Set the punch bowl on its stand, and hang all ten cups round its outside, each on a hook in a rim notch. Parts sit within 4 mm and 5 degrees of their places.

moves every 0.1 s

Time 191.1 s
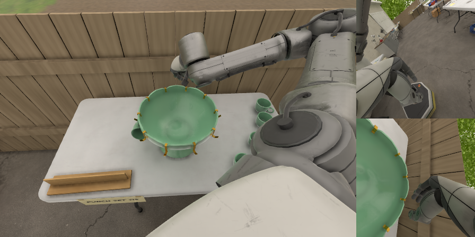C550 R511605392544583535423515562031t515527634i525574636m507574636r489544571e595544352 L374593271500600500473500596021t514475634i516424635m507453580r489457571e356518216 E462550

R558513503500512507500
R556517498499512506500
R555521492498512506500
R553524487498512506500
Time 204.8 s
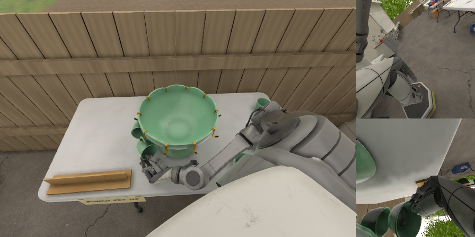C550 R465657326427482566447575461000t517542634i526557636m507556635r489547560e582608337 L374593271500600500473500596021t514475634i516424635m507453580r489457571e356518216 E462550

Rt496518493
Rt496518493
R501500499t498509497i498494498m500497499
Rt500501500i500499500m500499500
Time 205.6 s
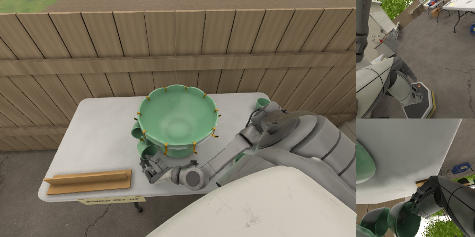C550 R465657326427482566447575461001t517540634i526559636m507557635r489547560e581608337 L374593271500600500473500596021t514475634i516424635m507453580r489457571e356518216 E462550

Rt499495500i500506500m500505500
Rt499492500i500511500m500509500r500498505
Rt498490500i499511499m500511500
R502500498t498490500i500510499m500512500r500499506
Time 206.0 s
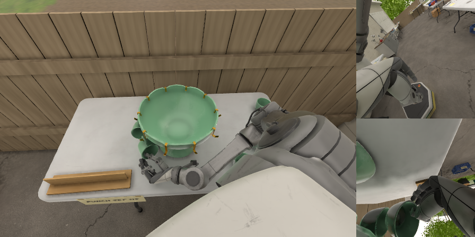C550 R465657326427482566447575461021t515531634i525570636m507568635r489545565e581608337 L374593271500600500473500596021t514475634i516424635m507453580r489457571e356518216 E462550

R505500494r500499506
R509500491t500497500i500503500e503499499
R514500487r500499504
R517500484501499500500r500499502
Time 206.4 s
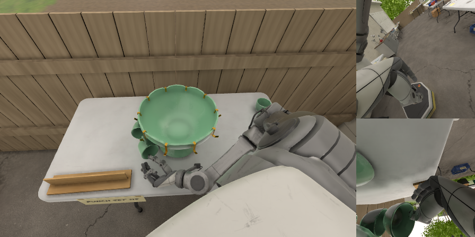C550 R470657321427482566447575461031t515527634i526574635m507574635r489544571e584608336 L374593271500600500473500596021t514475634i516424635m507453580r489457571e356518216 E462550

R523500481503498498500
R531499479506497495500
R541497479510495492500e524484496
R550496482514493490500e528475500
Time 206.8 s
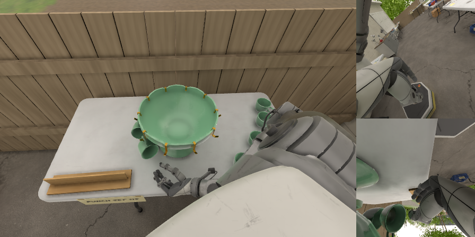C550 R484657313421483559457584467031t515527634i525574635m507574635r489543571e592605333 L374593271500600500473500596021t514475634i516424635m507453580r489457571e356518216 E462550

R556495488516492487500
R559494495517491486500
R561493502518490485500
R561492506518491484500
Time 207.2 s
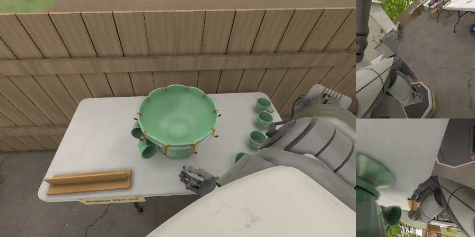C550 R510654311411489543481597485031t515527634i525574635m507574635r489543571e607586333 L374592271500600500473500596021t514475634i516424635m507453580r489457571e356518216 E462550

R561492508518491484500e524444501
R560491509518491484500e519444501
R559490511517491483500
R558490512516491483500
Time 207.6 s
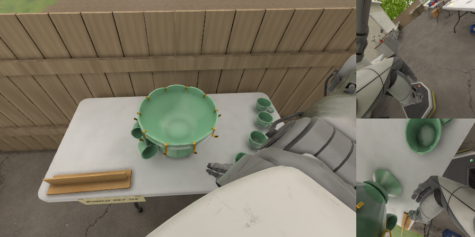C550 R535651314404503529506599510031t515527634i525574635m507574635r489543571e616562333 L374593271500600500473500596021t514475634i516424635m507453580r489457571e355518216 E462550

R558490512516491482500
R557491513516491482500
R556492514515490482500
R556493514514490482500
